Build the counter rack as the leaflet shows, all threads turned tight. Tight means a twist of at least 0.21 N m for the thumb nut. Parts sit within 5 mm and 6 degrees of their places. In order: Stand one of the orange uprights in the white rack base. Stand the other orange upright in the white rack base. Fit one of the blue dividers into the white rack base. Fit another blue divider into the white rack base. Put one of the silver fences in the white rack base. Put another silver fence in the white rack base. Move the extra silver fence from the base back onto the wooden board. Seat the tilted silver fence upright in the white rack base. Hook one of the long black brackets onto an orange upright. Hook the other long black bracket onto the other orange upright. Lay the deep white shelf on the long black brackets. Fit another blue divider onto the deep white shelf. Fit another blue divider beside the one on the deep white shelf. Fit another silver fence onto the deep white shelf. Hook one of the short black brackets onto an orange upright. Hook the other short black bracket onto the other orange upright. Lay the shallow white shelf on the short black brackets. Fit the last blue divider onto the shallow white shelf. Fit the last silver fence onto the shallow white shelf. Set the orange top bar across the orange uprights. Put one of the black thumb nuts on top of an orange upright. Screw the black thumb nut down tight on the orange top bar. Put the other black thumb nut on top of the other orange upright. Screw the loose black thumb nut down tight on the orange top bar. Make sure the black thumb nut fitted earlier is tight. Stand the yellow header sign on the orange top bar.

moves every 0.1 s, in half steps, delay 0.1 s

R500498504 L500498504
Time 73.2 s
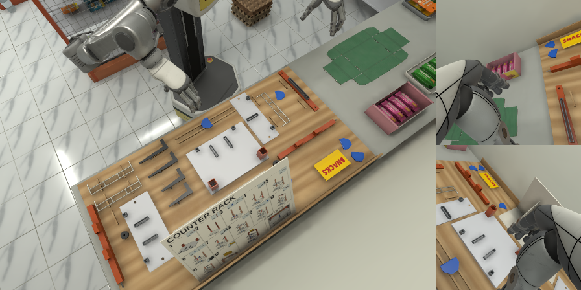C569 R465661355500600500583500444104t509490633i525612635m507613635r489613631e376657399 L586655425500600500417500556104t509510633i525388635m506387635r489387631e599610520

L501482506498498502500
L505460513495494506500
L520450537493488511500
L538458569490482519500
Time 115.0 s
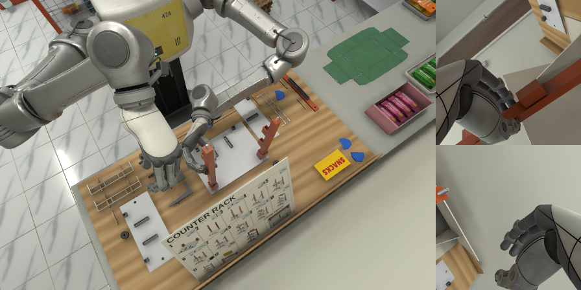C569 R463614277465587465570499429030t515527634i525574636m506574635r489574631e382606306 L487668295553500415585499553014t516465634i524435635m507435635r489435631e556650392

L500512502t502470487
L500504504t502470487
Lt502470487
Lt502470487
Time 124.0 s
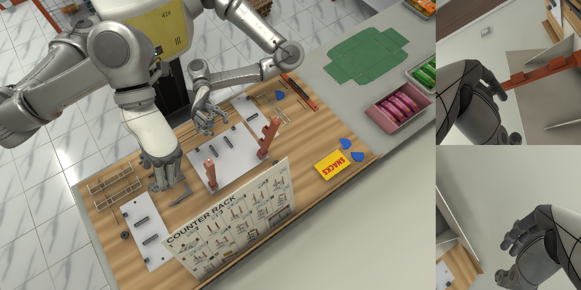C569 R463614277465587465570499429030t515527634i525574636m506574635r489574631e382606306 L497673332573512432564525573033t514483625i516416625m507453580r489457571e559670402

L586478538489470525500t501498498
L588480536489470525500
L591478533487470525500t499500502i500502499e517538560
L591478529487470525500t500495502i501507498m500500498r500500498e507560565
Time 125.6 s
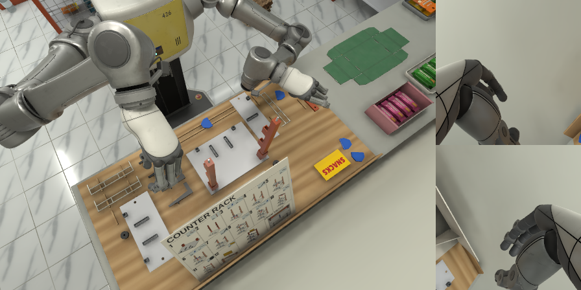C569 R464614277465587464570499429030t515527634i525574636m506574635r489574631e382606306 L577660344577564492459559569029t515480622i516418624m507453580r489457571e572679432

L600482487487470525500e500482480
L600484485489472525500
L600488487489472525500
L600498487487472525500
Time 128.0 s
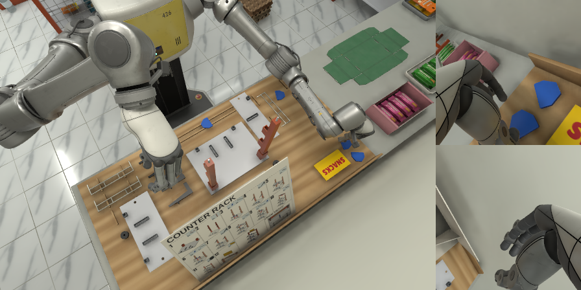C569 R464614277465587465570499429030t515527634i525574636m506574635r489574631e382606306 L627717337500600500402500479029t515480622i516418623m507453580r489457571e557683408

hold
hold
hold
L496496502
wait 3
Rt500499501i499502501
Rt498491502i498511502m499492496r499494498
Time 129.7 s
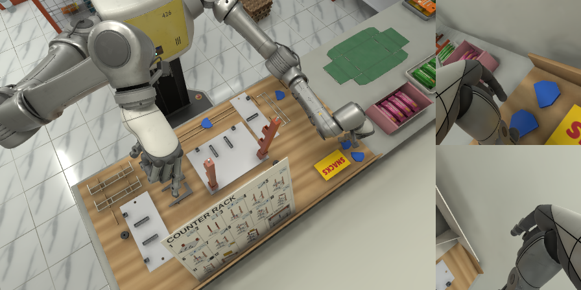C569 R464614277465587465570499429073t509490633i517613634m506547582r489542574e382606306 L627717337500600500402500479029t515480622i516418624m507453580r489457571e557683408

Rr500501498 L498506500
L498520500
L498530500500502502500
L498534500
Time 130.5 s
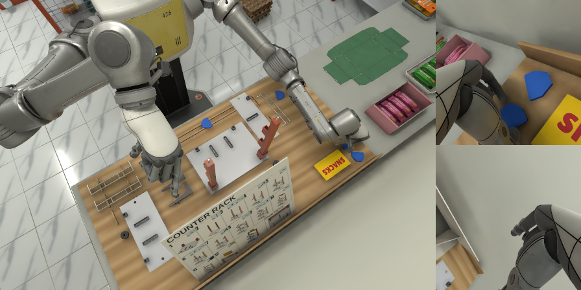C569 R464614277465587465570499429074t509490633i517613634m506547581r489543571e382606306 L627726336499600500402499480029t515480622i516418624m507453580r489457571e555686407

hold
Lt500499500i500502500
Lt501495500i501505500
hold
Li501505500
Lt500496500i500505500
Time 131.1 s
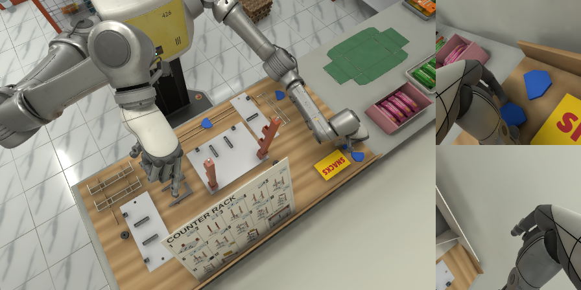C569 R464614277465587465570499429074t509490633i517613634m506547581r489543571e382606306 L627726336499600500402499480023t515477622i517422623m507453580r489457571e555686407

Lt500496500i500505500
Lt500501500i500502500
Lt500498499i500502499m500500499
Lt500495499i501504499m500500497r500500497
Lt500495499m500500496
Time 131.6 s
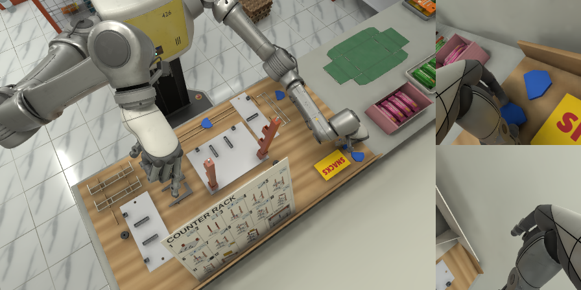C569 R464614277465587465570499429074t509490633i517613634m506547581r489543571e382606306 L627727336499600500402499480020t515475622i517425623m507453580r489457571e555686407

L498496502t501494499i501505499r500500497
L498496502t500493499i500506499m500500497r500500497
L498494502t500493499m500500497r500500497
Li501506498m500500497r500500497
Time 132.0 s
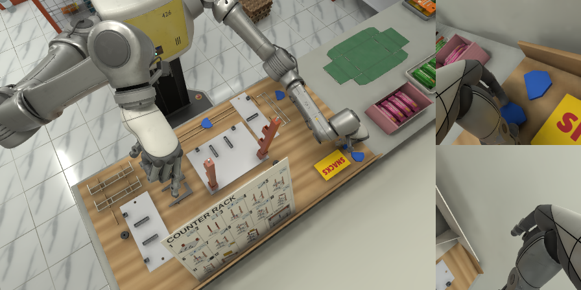C569 R464614277465587465570499429074t509490633i517613634m506547581r489543571e382606306 L627726336499600500402499480019t516474622i517426624m507453575r489457567e555686407

L498496502t500494499m500500497r500499497
hold
Lm500500497r500499497
L498496504
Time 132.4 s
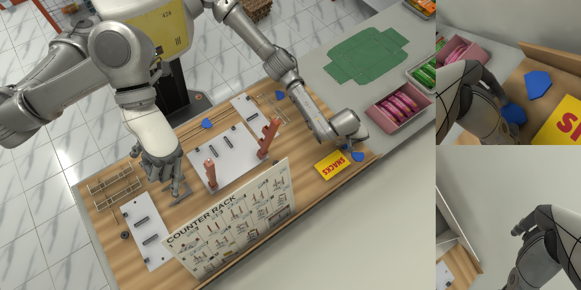C569 R464614277465587465570499429074t509490633i517613634m506547581r489543571e382606306 L627726336499600500402499480019t516475623i518426624m507453572r489456563e555686407

Lt500493498m500500497r500499498
hold
R500494504t501504501i500498501 L498494502t500493498m500499498r500499499
R503478508500496498500t501507501i499495502e503484506 L498476502498504498500
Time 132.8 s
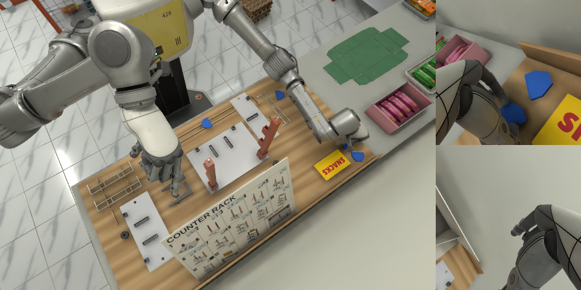C569 R464614277465587465570499429074t509490633i517613634m506547581r489543571e382606306 L627726336499600500402499480019t516474623i518426624m507453569r489455561e555686407

R508464517500492498500t501510500i499492501e498466514 L496454504494508497500
R520476537503482494500t502510500i500490501e499478510 L489440509488514497500
R534500554505472491500t502510500i500492500e500502500 L483434512482522496500e524518553
R543522561505466491500t501510500 L474436515478526496500e523524565
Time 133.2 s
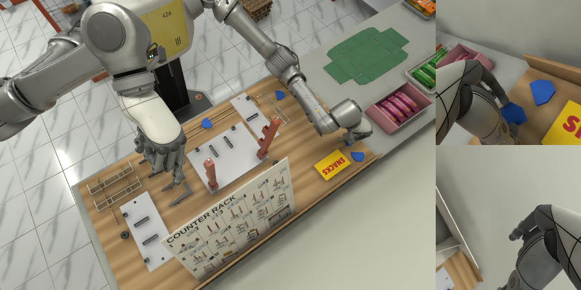C569 R466610280469588463575498434058t510501634i516603637m506547581r489543571e382601308 L626718336501600495401500486020t516474622i518426624m507452568r489454561e558687412

R547532564505464489500t502511500i500495499 L468434518477528493500
R547540564507462489500t502511500i500493499 L461434522477530493500
R545542564507462489500t502510500i500491499 L455434523477530493500
R545542564508462487500t502509500i500490500e512550483 L453436523476530495500
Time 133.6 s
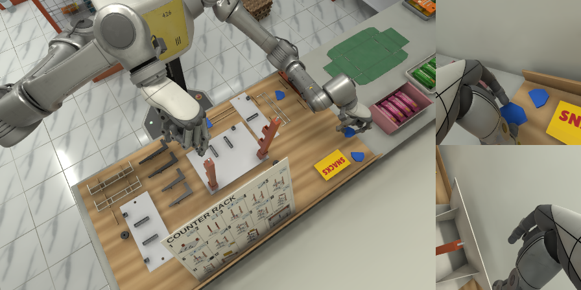C569 R478617295488591461591494458039t513515634i516593635m506547581r489543571e381606306 L619702340503597477401505508020t516474622i518426624m507452568r489454561e562694427

R545542564508462487500t501508500i500490500e514558481 L451440523476530495500
R543544561507462489500t501507500i500489500 L447446524477530493500
R545544562507462489500t501506500i500489500 L443452526477530493500
R543542561507462489500t501503500 L438462529476530495500
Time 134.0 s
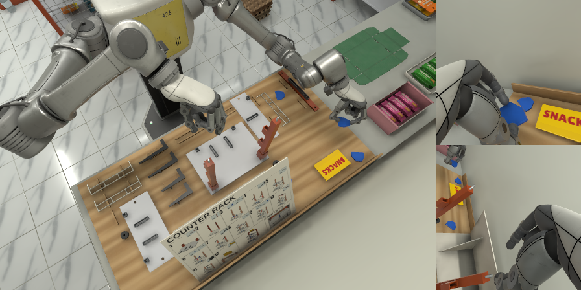C569 R488625306504593463597488480025t514524634i516582635m506547581r489543571e384615303 L610691343502592462404512526020t516474622i518426624m507452568r489454561e563699439

R543544561508462487500t500505499i501492499m500500499r500501499 L432474530476530495500
R545544562508462487500t500498500i500499500r500501500 L430494530476530495500
R546544560507462489500t500501500i499497500 L428510530476532495500e468546573
R546546560507462489500t500503499i500496499 L428516530476532495500
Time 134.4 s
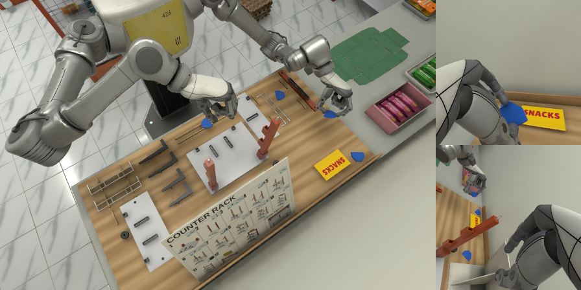C569 R499635321522593472597480510017t515527634i517574635m506547580r489544571e388626301 L594686350495584445414524544020t516474622i518426624m507452568r489454561e559707452

R546546560508462487500t501518496i502482495m500500498r500500498 L428514532477530493500
R544544559508462487500t500500501i500499500m500500501r500499500 L428508532477530493500
R544544557507462489500t500501500i500499500m500500501 L428504532474530495500
R546544558507462489500t498492502i498509503 L428500530474530495500
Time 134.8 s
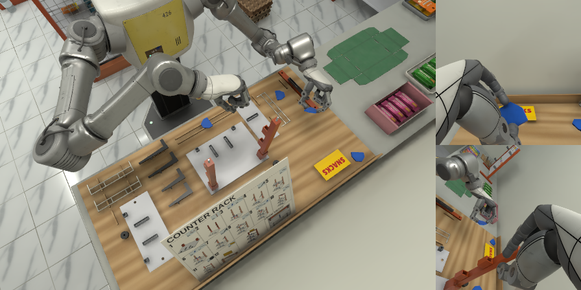C569 R509644332535592483590472532001t517537632i518563633m506547579r489544570e394638300 L581688355488575436425535556020t516474622i518426624m507452568r489454561e550716468

R546544558507462489500 L428498530476530495500
R546544558507464489500i499504501 L428494530476532495500
R546544558506464487500 L428492530474532495500
R546546556506462487500 L432490529477530493500
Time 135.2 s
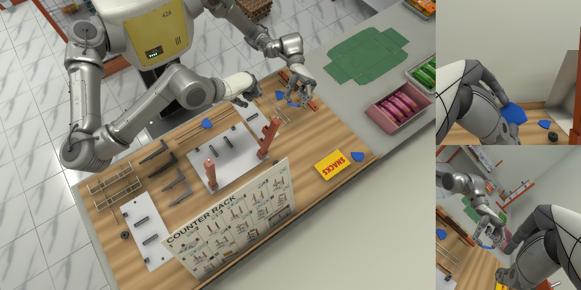C569 R521655347545589501574462556013t515529634i516571636m507547580r489543571e403649301 L564687362474563427442550564020t516474622i518426624m507452568r489454561e543720482

R546548554507462489500 L433488527477528493500
R544548551507464489500 L441488523478526496500
R543546549505466489500 L449490520484522498500
R538542539505472491500 L458492517490514499500
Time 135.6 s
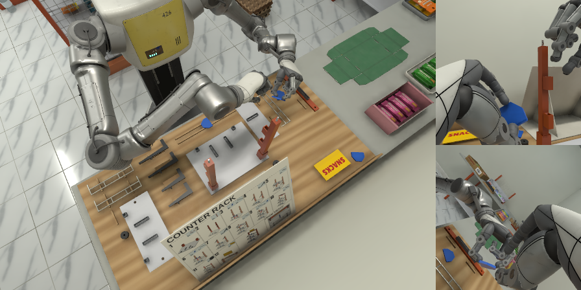C569 R531665359550585518553454571014t515529634i516571635m507547580r489543571e414659305 L550684367463553424457563565020t516474622i518426624m507452568r489454561e540718495

R531538530503478492500 L466494512
R520532518502488496500 L479496506
R513526512 L490496501
R507514505 L496498500500502500500
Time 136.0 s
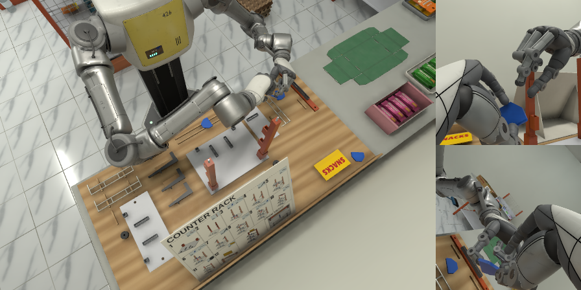C569 R538673365550582527541450576014t515529634i516571635m507547580r489543571e423667310 L545683369460550424459565564020t516474622i518426624m507452568r489454561e539717499

L498498502
hold
hold
hold
hold
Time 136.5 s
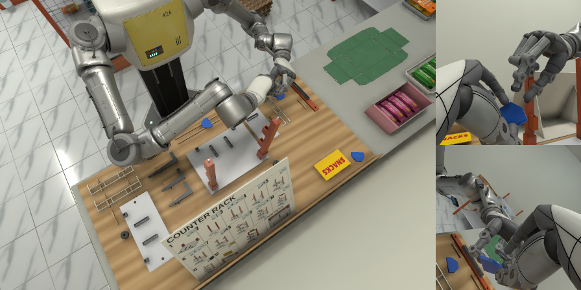C569 R539674365550582527541450576014t515529634i516571635m507547580r489543571e424669311 L545683369459550424460565565020t516474622i518426624m507452568r489454561e539716500

L498498500
R496496500 L496498498
hold
hold
hold
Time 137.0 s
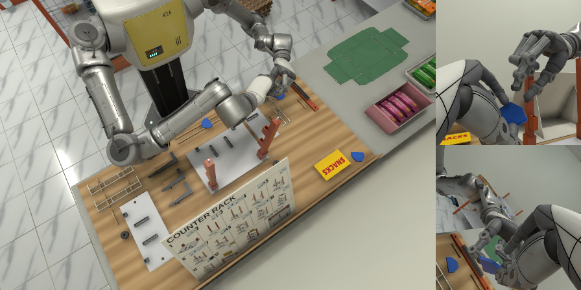C569 R539674365550582527541450576014t515529634i516571635m507547580r489543571e424668311 L545683369459550424460565565020t516474622i518426624m507452568r489454561e539717499

R502510504501498494500
R507522509503496488500
R511526509505498489500
R513524510503498492500e507524513
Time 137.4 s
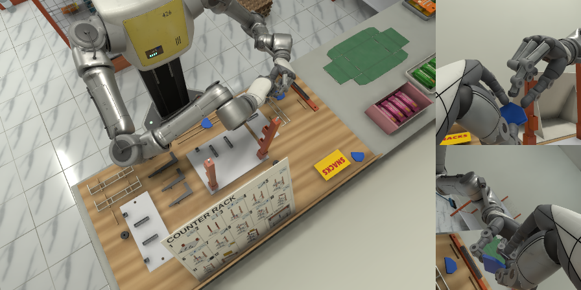C569 R540677366554579529537447576014t515529634i516571635m507547580r489543571e424672312 L545683369459550424460565565020t516474622i518426624m507452568r489454561e539717499

R511520509
R507514507500500498500
R504508504
hold
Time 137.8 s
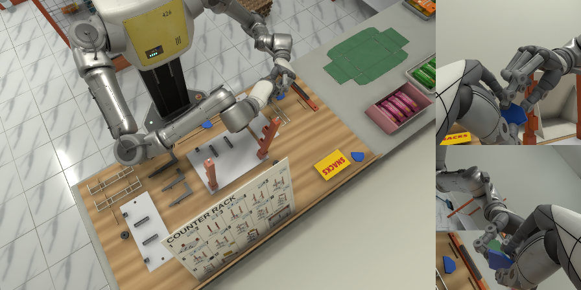C569 R543681367556578530536445576014t515529634i516571635m507547580r489543571e425676314 L545683369459550424460565565020t516474622i518426624m507452568r489454561e539716499

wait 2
Rt501503500i500497500
Rt501505500i500495500
hold
Rt501504500i501495500
Rt501503500i501495500
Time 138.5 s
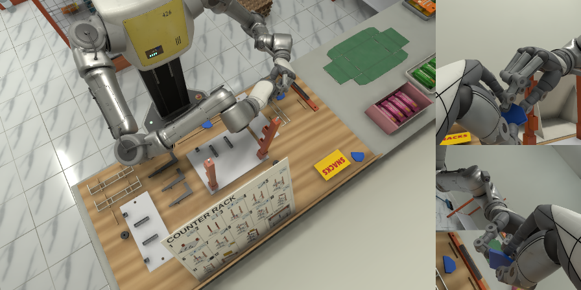C569 R543681368556577530536445576008t516533634i517567636m507547580r489543571e426676314 L545683369459550424460565565020t516474622i518426624m507452568r489454561e539716499

Rt500503500i500495500
Rt500503500i500495500
Rt500503500i500495500
Rt501504500i501495500
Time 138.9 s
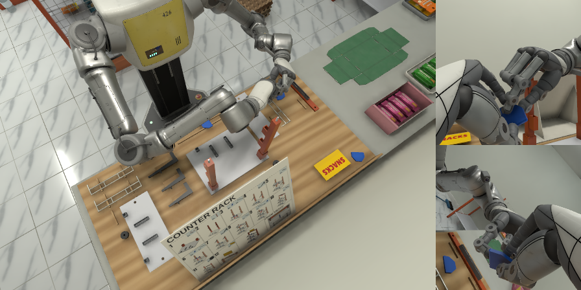C569 R543681368556577530536445576001t516537634i517562636m506547580r489543571e426676314 L545683369459550424460565565020t516474622i518426624m507452568r489454561e539716499

Ri501495499
Rt500502500
Rt501511496i502488495m500500499r500501499
Rt502523490i504477489m500500497r500500497
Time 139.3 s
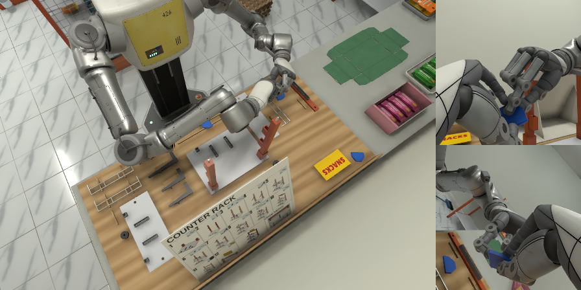C569 R543681367556577530536445576000t517539634i518558636m506547580r489543571e426676314 L545683369459550424460565565020t516474622i518426624m507452568r489454561e539716499

Rt504532484i506468482m500500496r500500497
Rt503531485i506469483r500500497
Rt503530486m500500497r500500497
Rt503530486m500500497r500500497
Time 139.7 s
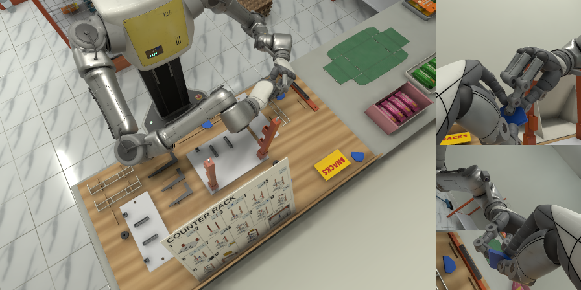C569 R543681368556577530536445576000t517541633i518556635m506547577r489543568e426676314 L544683369459550424460565565020t516474622i518426623m507452568r489454561e539716499

Rt503530486m500500497r500500497
Rt503530485m500500497r500501497
Rt503530485m500500497r500501497 Lt501497499i500503499
Rt503530485m500500497r500501497 Lt500501500i500501500
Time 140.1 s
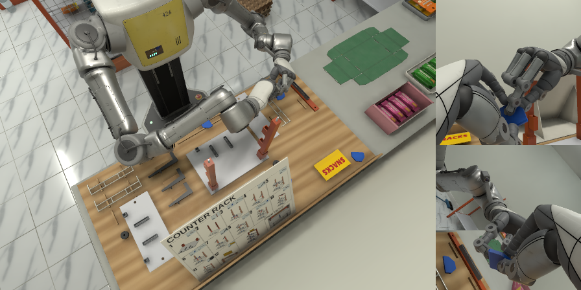C569 R543681368556577530536445576000t517541633i518556635m507547573r489544564e426676314 L545683369459550424460565565020t516474622i518426623m507452568r489454561e539717499

Rt503530486m500500497r500501498 Li500499500
Rt503530486m500501498 Lt500501500
Rt503530486m500501498r500502499 Lt500502500i500498500
Rt503530486 Li500498500
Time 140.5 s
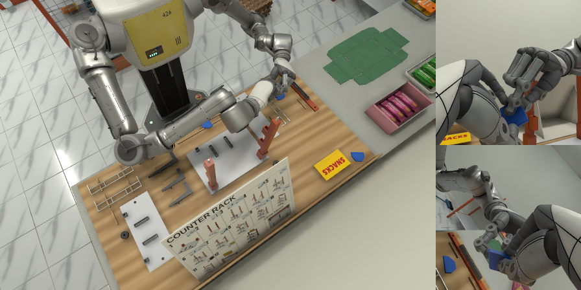C569 R543681368556577530536445576000t517541633i518556635m507547569r489545561e426676314 L545683369459550424460565565020t515475622i518426623m507452568r489454561e539716499

Rt503530486m500501499 Lt499505500i499494500m500500501r500500501
Rt503530486 Li499494500m500501506r500502505
Rt503530486 Lr500501506
Rt503530486 Lm500500507r500501506
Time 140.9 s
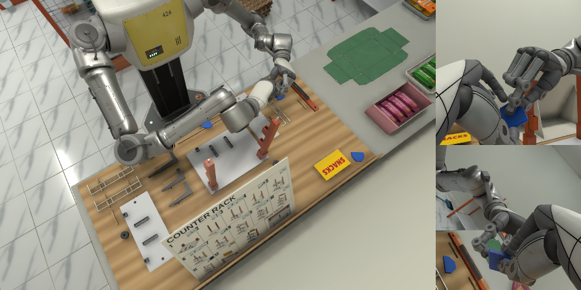C569 R543681368556577530536445576000t517541633i518556635m507549568r489547560e426676314 L545683369459550424460565565028t515480622i517419624m507453571r489456564e539716499

Rt503530486 Lm500500506r500501506
Rt503530486 Lm500500506
Rt503530486
Rt503530486 Lr500500501
